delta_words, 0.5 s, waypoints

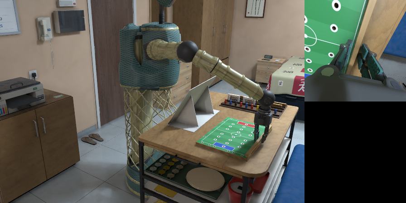R 595 708 1343, -1 100 0, 79 0 -61, 26. Base. Camera 749, 0 34 94, 100 1 0

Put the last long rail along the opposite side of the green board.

R right 20 up 40 away 70 cw 10 B500500500
